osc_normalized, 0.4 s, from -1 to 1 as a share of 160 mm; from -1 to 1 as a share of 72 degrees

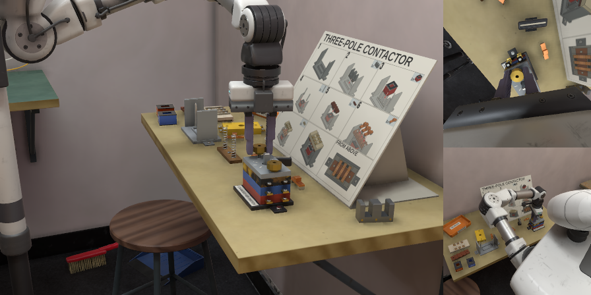R 494 -439 85, 0 0 -100, 83 -56 0, 25. Base. Camera -180 -1173 424, 59 74 -32, 78 -62 0

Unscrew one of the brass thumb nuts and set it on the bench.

[-0.005, 0.055, 0.135, 0.000, 0.000, -0.144, 0.75, 0.000, 0.000, 0.000]
